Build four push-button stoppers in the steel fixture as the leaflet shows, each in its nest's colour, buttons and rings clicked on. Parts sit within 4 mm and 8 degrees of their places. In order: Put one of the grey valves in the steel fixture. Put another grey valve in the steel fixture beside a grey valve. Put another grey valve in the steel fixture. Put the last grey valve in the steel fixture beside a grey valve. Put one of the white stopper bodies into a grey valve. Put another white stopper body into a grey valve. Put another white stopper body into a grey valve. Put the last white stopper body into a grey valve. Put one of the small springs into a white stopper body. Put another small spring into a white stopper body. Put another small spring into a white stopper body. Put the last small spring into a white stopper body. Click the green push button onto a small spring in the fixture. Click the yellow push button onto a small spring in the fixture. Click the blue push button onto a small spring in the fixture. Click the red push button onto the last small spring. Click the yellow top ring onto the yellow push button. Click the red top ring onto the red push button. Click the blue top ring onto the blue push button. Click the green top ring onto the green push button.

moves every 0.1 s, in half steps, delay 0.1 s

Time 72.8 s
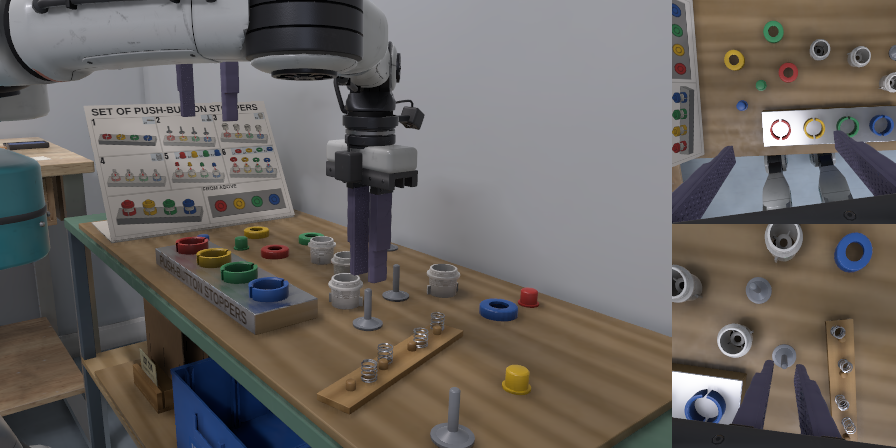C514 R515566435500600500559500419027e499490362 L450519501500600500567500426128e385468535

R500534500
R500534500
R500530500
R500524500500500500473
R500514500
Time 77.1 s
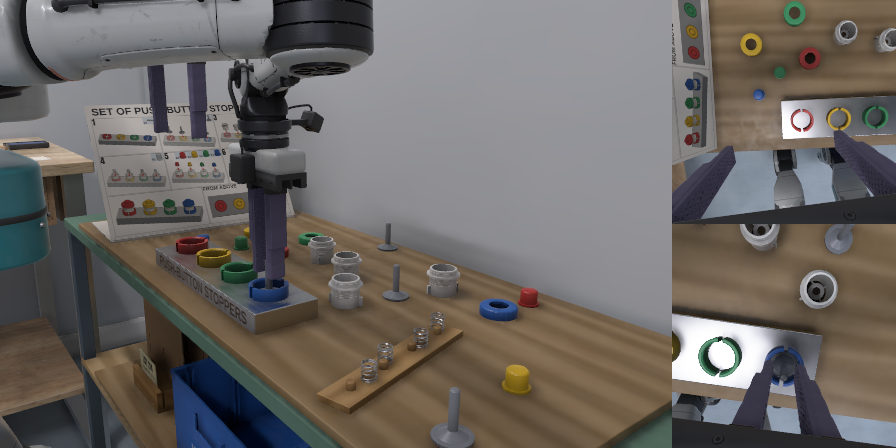C514 R481566444500600501559500419027e501488371 L433528509501600500567500426128e368474545

R521420470496510506500 L416544537e410526523
R537440447496512506500 L416544537e407526515
R551470426494512507500 L417542535e404524508
R559496416494512507500 L420540536
R561512414496512506500 L423538535
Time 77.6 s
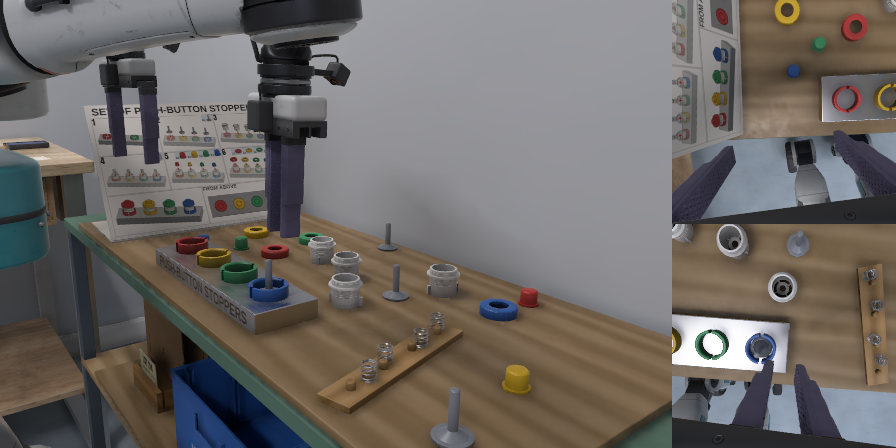C514 R488550432495600498552501415027e497484358 L409540519501600500567499426128e342482551

R561518414496512506500 L434534528
R561518414494512507500 L450526522
R561518414494514507500 L475514512
R561518414495512504500
R561518414495512504500 L500500500
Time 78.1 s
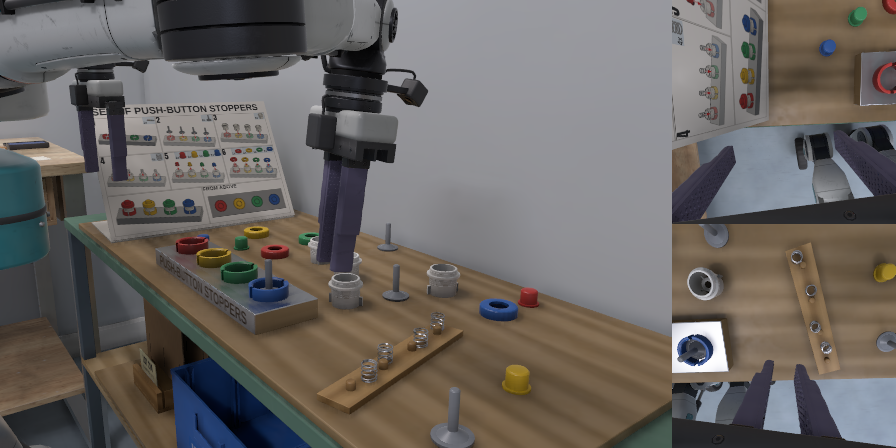C514 R505554408488599495541501409027e488490340 L394548526501600500567499426128e322488549

R561516414496512506500
R561516416496512506500
R561518416496512506500
R559518416496512506500
R555518422498512505500
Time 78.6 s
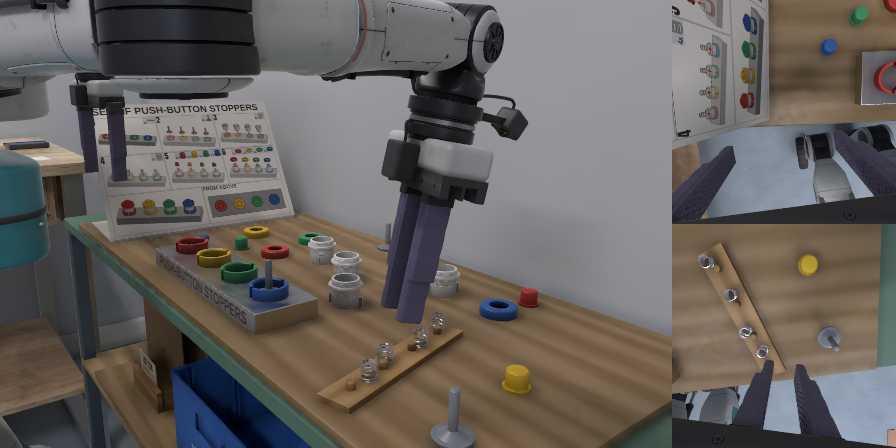C514 R522559384481598495531501405027e483492333 L394548526500600500567500426128e323488549

R542524443497508503500
R527530464496506501500
R515522483
hold
hold
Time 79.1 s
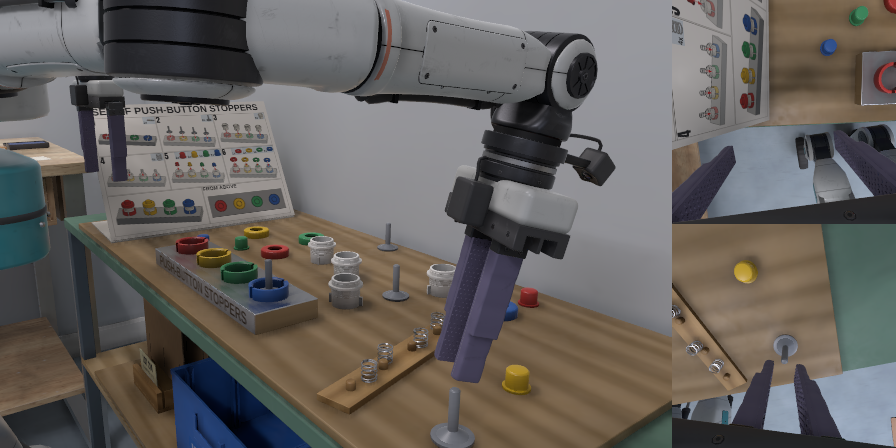C514 R532565370476597495523500403027e484493335 L394548526500600500567500426128e323488549

hold
R501514502
R499528503
R498536501
R500536500
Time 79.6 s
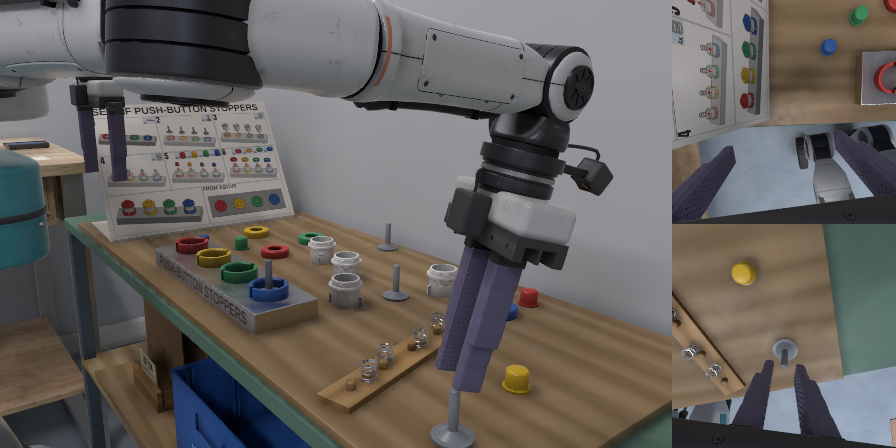C514 R532568370477597494523500403027e484493335 L394548526500600500567500426128e323488549

R500532500
R500524500500500500473
R501514502
R501506502
R500502500
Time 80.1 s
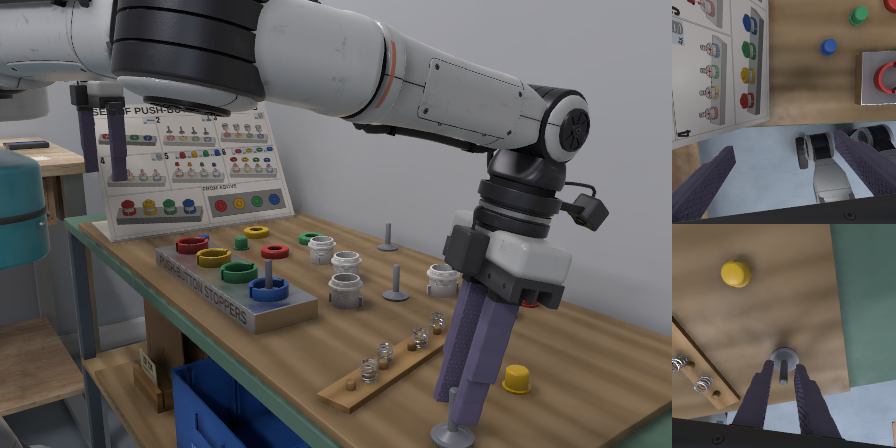C514 R532576370477597494523500403010e485494336 L394548526500600500567500426128e323488549

hold
hold
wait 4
R499500498
hold
hold
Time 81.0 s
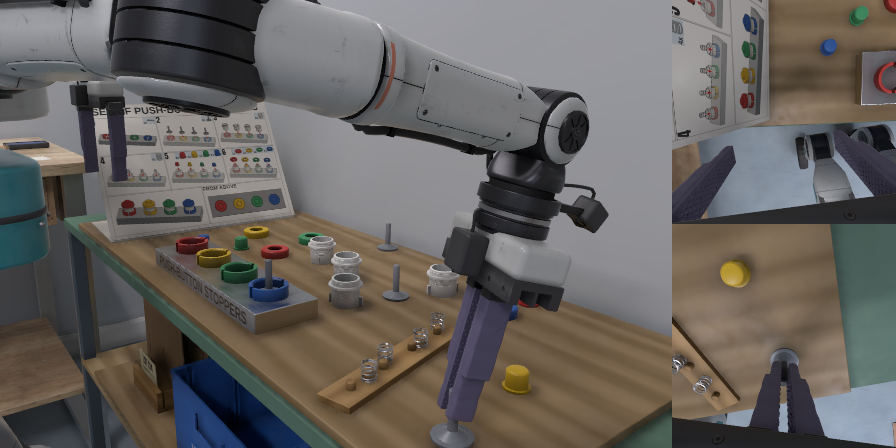C514 R532576370477597494523500403008e485494336 L394548526500600500567500426128e323488549

hold
R498476501
R496450506
R482434524
R466434546
R453452566
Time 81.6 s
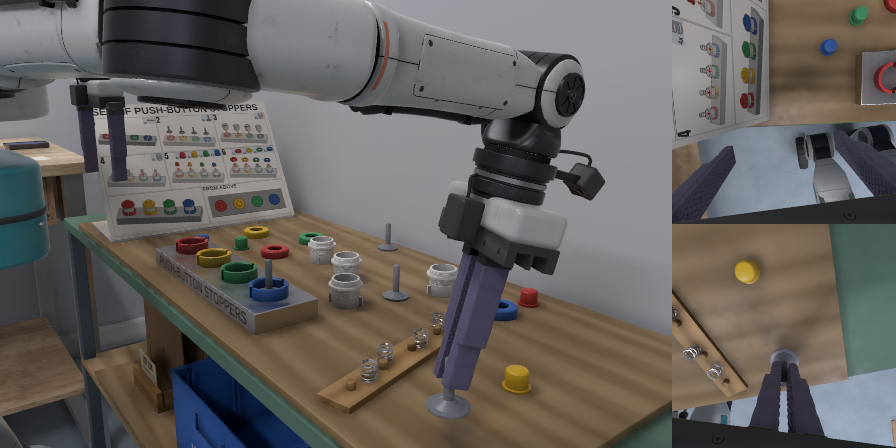C514 R530567373477597494523500403008e483493334 L394548526500600500567500426128e323488549

R442474583
R438484589
R436486588
R436486588
R438486589
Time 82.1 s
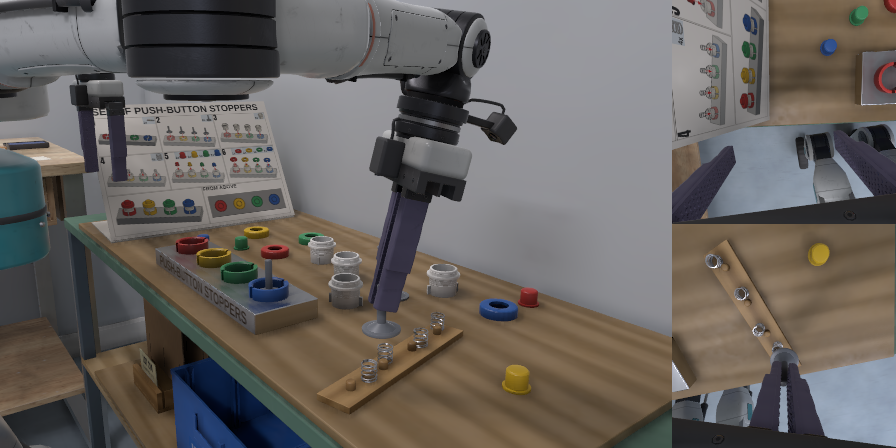C514 R514558394478597494524499403008e486493337 L394548526500600500567500426128e323488549

R438486589e525490542
R438486587e527488547
R438486587e529492553
R438488589e529490562
R438486589
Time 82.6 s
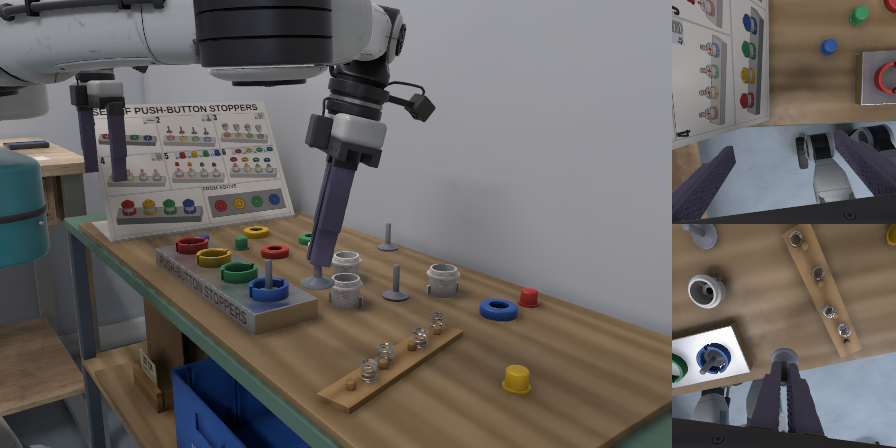C514 R497554419477597494523499403008e494491350 L394548526500600500567500426128e323487549

R438484589
R438484587
R438488587
R438490589
R439498586e505488590
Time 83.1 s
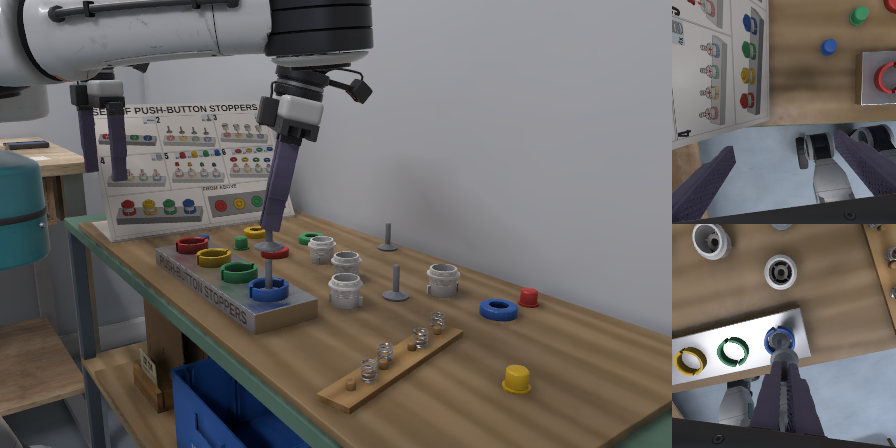C514 R480551444477597493523499403008e501488373 L394548526500600500567500426128e323488549

R449524572
R460550557
R477556535
R493548514
R499528503
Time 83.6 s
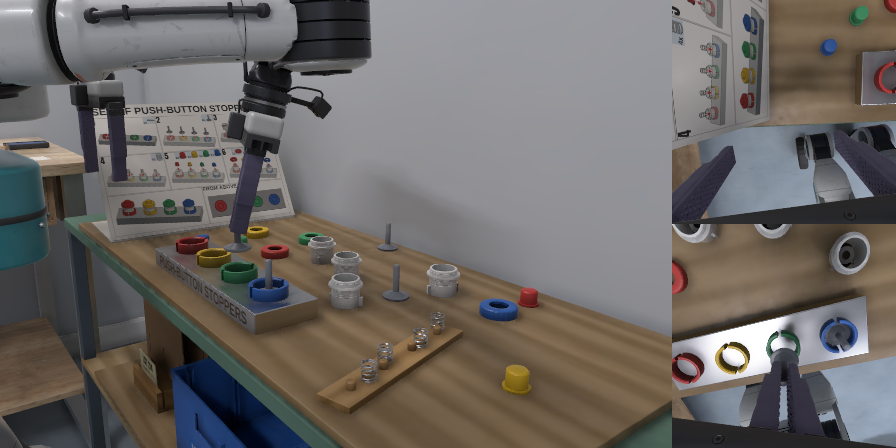C514 R467559461477597493524499403008e501490393 L394548526500600500567500426128e323488549

R502508499502500499500
hold
R500500500
R500502500
R500514500
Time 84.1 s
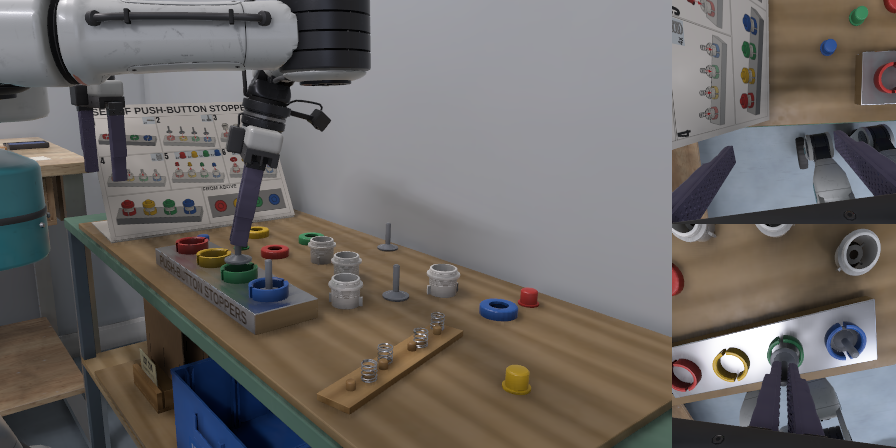C514 R467562462477597494523500403008e501492393 L394548526500600500567500426128e323488549

R502526499
R502530499
R501526497
R499516498
R500506500
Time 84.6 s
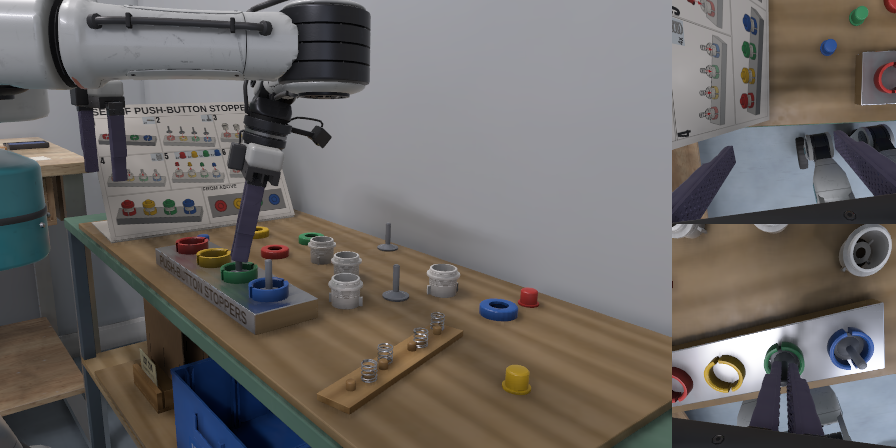C514 R467569461477597494523500403008e501494393 L394548526500600500567500426128e323488549

hold
hold
R500500500500500500519
hold
hold
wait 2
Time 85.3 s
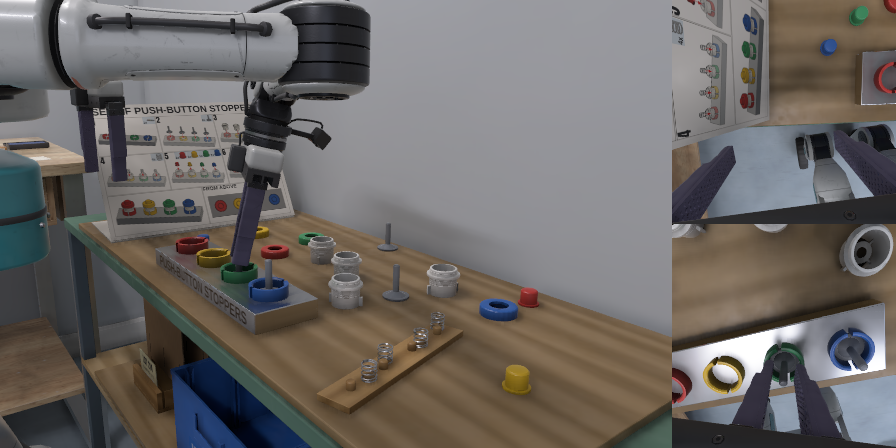C514 R467569461477597494523500403027e501495393 L394548526500600500567500426128e323488549

hold
R500488500
R500468500
R506446500501498497500
R513428499502492495500e498460501
R534428499502486493500e499458496
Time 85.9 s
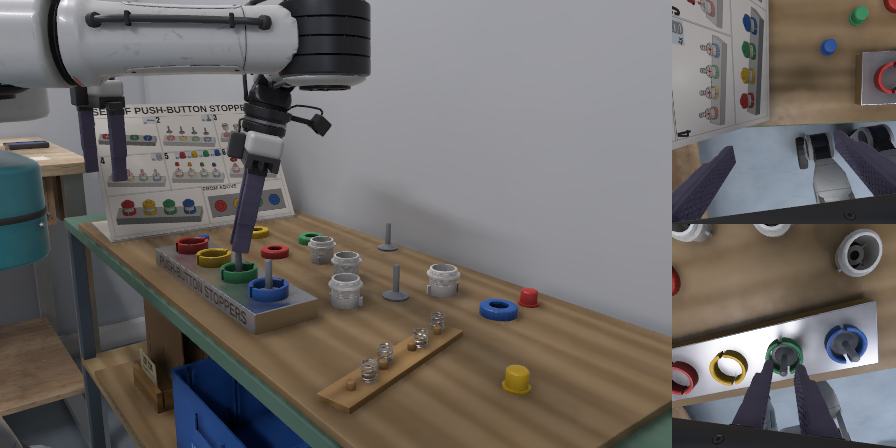C514 R468562461478597495524500403027e501492392 L394548526500600500567500426128e323488549

R562444499501484491500
R584474499503484490500
R594504499505482491500
R597524500503482490500
R597534500503484490500
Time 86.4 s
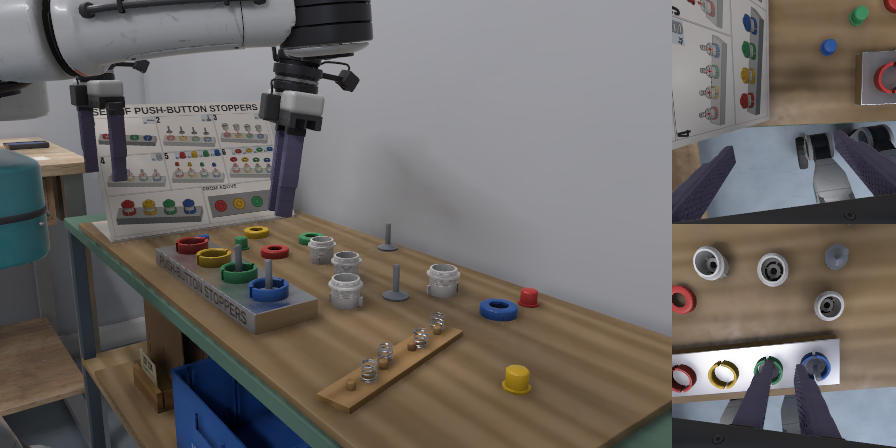C514 R486551461486599495538501408027e501486390 L394548526500600500567500426128e323488549

R595536501505484490500
R594536499506484489500
R594536499506484489500
R592536500505484490500
R580530501505486491500
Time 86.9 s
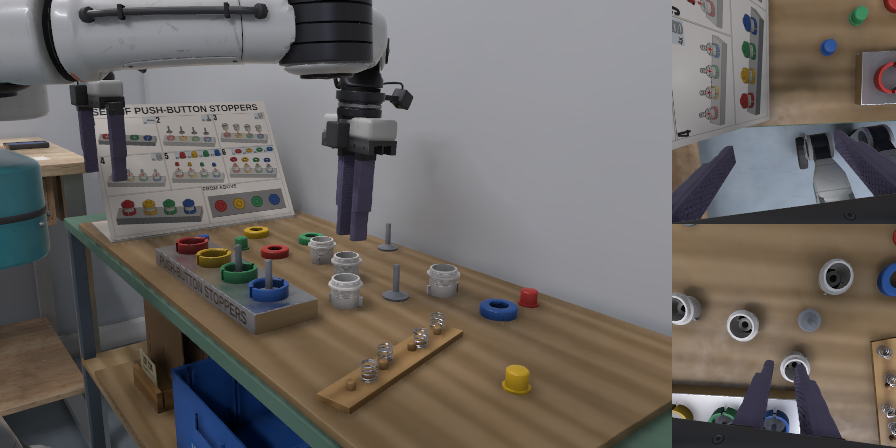C514 R512560461495600498553501415027e502490389 L394548526500600500567500426128e323488549

R563524501504490494500
R543516500502494495500
R518508502
hold
hold
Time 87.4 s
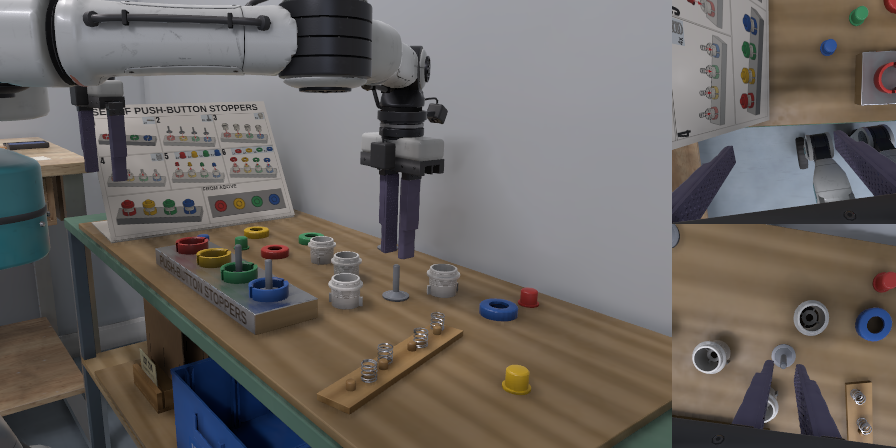C514 R527566461499600500560500420027e502493390 L394548526500600500567500426128e323488549

hold
R501512502
R499526503
R499534503
R500534500
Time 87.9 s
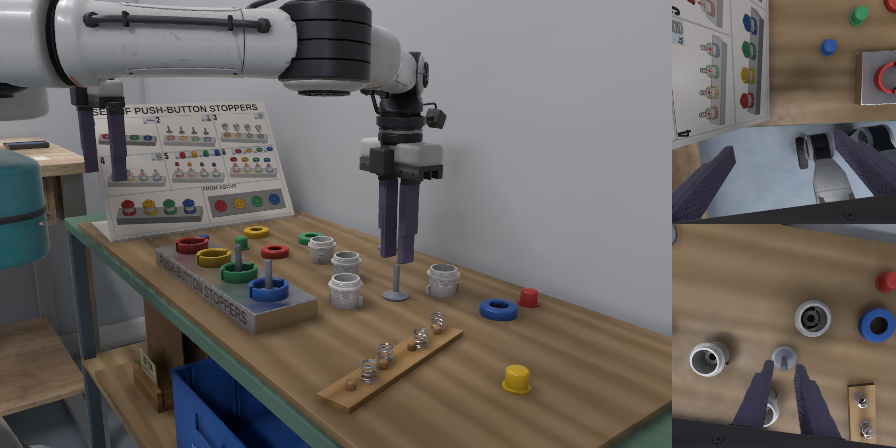C514 R527569461500600500560500420027e502494391 L394548526500600500567500426128e323488549

R500530500e499502498
R500522500500500500473e500502504
R500512500
R500506500
hold
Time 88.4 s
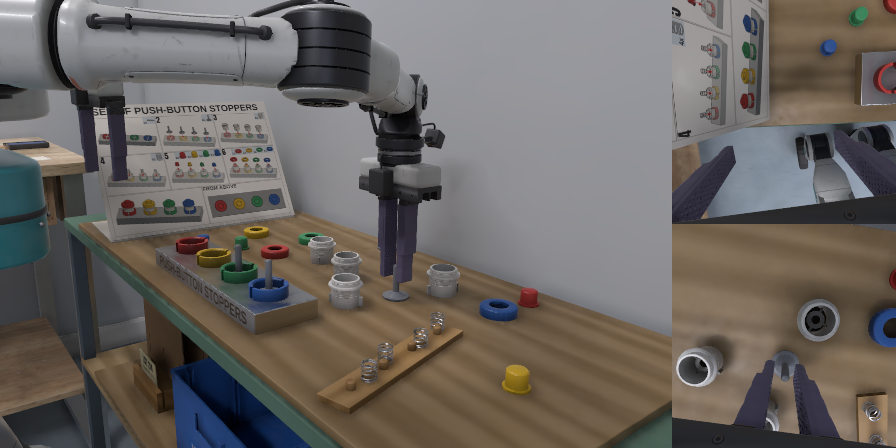C514 R527576461500600500560500420015e501496392 L394547526500600500567500426128e323487549

hold
hold
hold
R500478500
R496454501
R483432505
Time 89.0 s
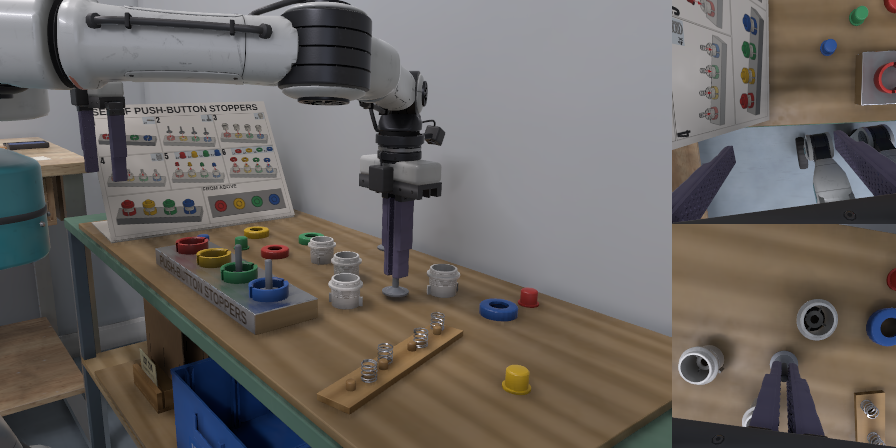C514 R527573461500600500559500420008e501496391 L394548526500600500567500426128e323488549

R461426509
R433444516500500500500
R412470522
R403486526
R401496526
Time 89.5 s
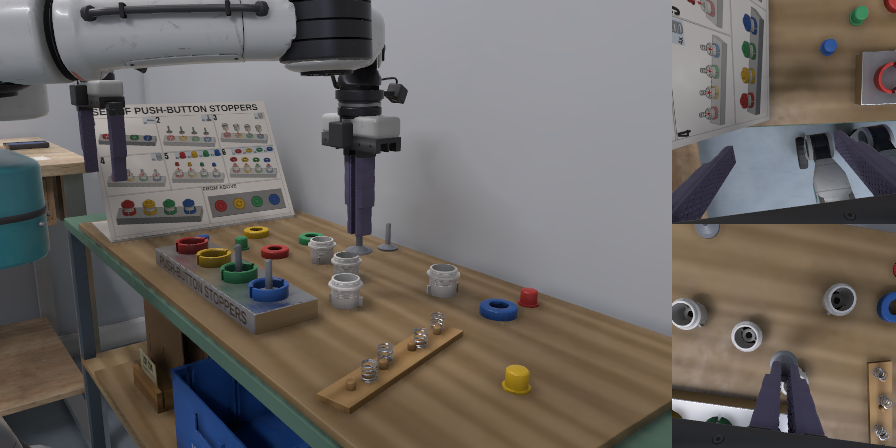C514 R507558466501600500559500420008e501489391 L394548526500600500567500426128e323488549

R400500524
R400500524e495492532
R398498525e493492542
R399498527e490494547
R401498526e489494547
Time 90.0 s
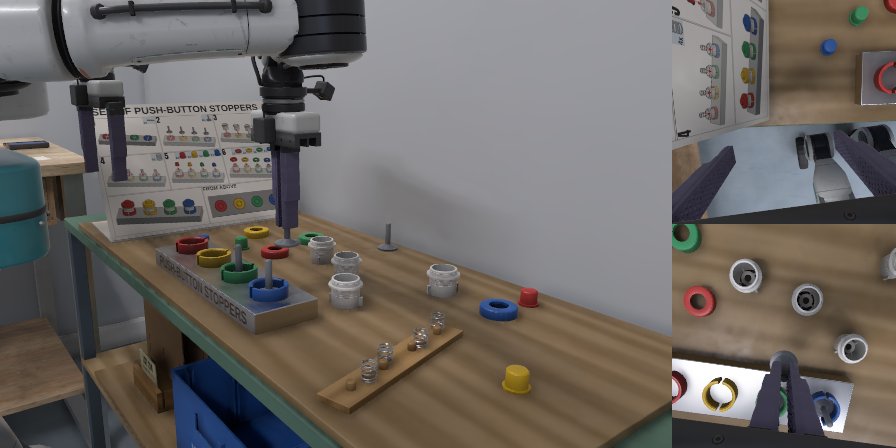C514 R482558473501600500559499420008e500488399 L394548526500600500567500426128e323488549

R401500526
R404500525
R414502521
R439516515
R467526509
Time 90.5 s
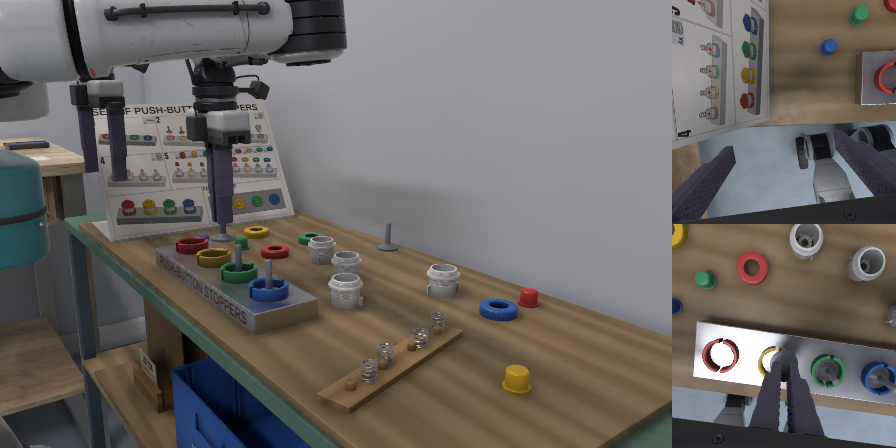C514 R456559480501600500560499420008e495487416 L394548526500600500567500426128e323488549

R488518503
R498506501
hold
hold
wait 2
R500514500
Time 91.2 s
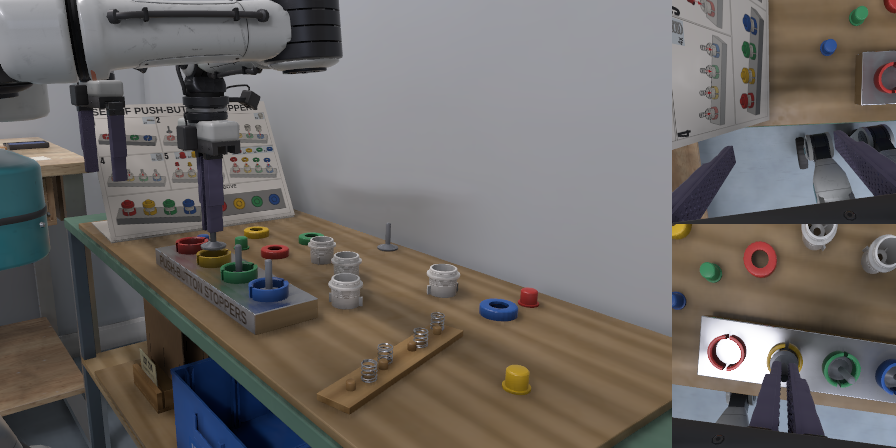C514 R454562480500600500559500420008e495489417 L394548526500600500567500426128e323488549

R500526500500502500500
R499530498
R502528499
R500516500
R500504500
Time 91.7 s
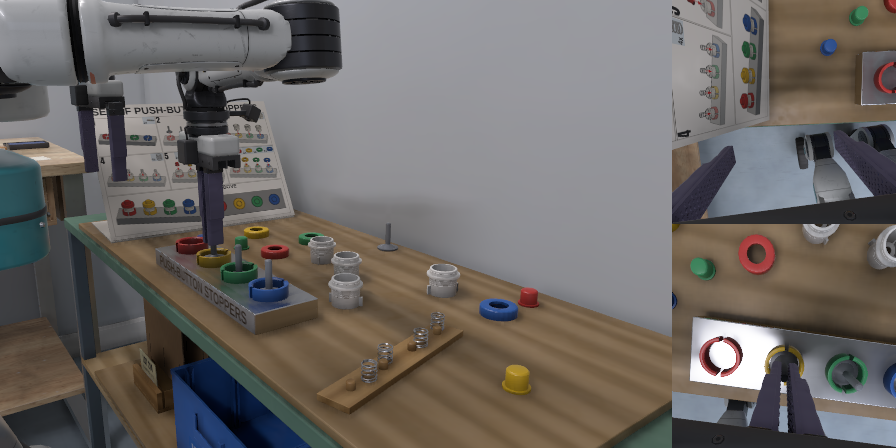C514 R454569480500600500559500419008e495492417 L394548526500600500567500426128e323488549

hold
hold
R500502500500500500519
hold
hold
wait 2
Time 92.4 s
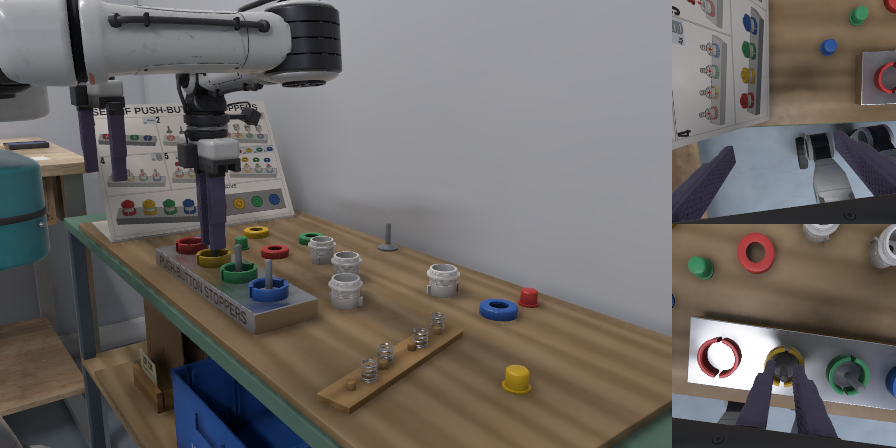C514 R454569480500600500559500419027e495492417 L394548526500600500567500426128e323488549

hold
R500486500
R500466500
R508444503501498497500
R517428510504496494500
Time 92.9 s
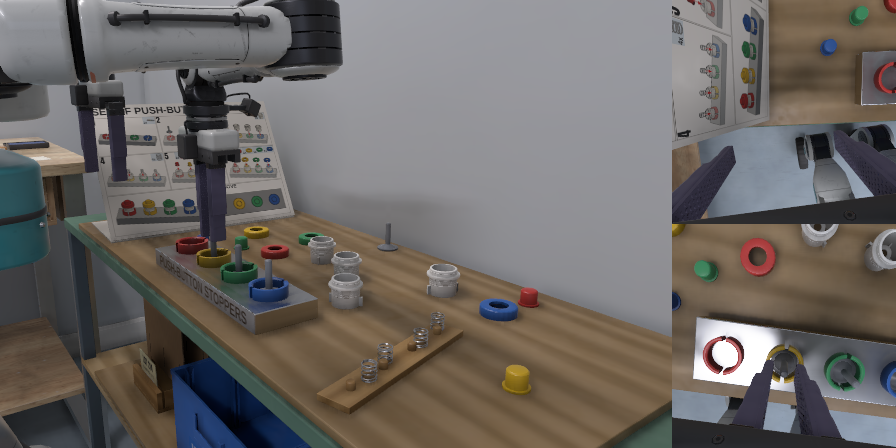C514 R454564480501600500559500419027e495490417 L394548526500600500567500426128e323488549

R537432524507494491500
R563452540508494488500
R580480550510494487500
R587504552510494487500e501498497
R587518552510494487500e500502500
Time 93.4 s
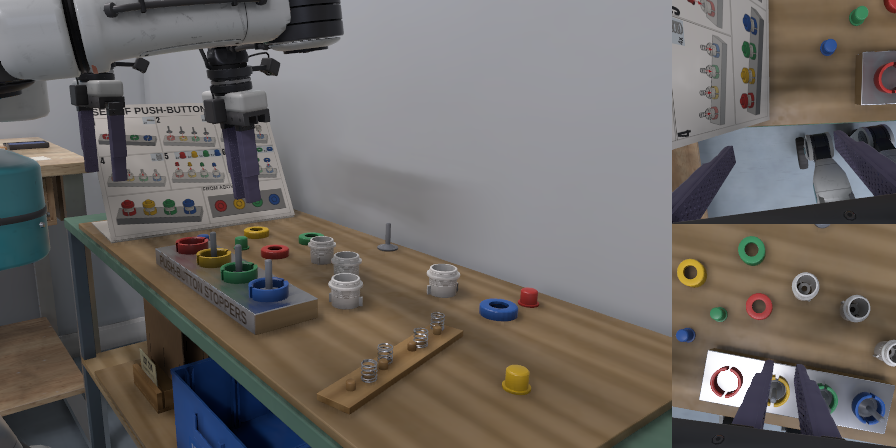C514 R470551490510599508563500423027e495483416 L394548526500600500567500426128e323488549

R586520554510494487500
R587520556511494489500
R588520555511494489500
R588522554512494487500
R586522554512492487500
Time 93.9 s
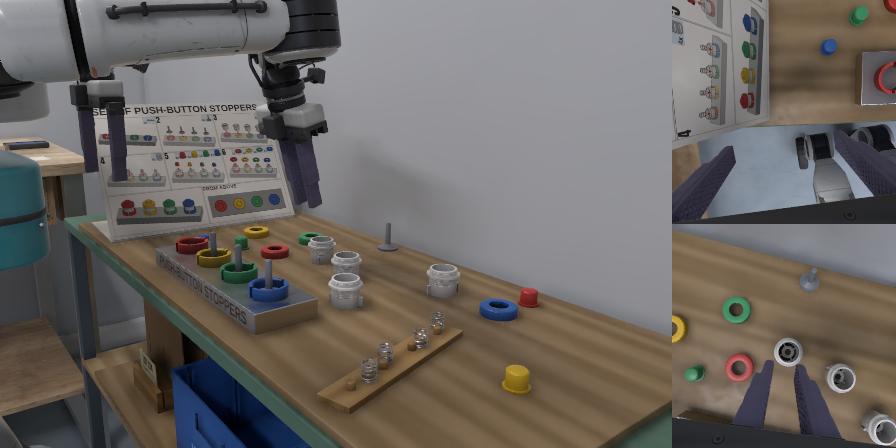C514 R494556504519597518568500426027e494486418 L394548526500600500567500426128e323488549

R586520554513492489500
R587520556513494489500
R584520555513494489500
R583520553512494487500
R575518548511494489500
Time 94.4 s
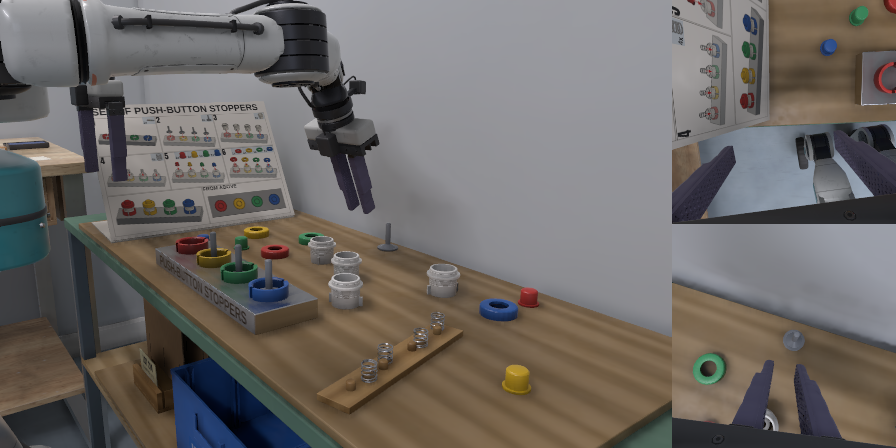C514 R518562519527592529572500431027e491492424 L394548526500600500567500426128e323488549

R557514540508496493500
R536508527507498495500
R515504511
hold
R501500502
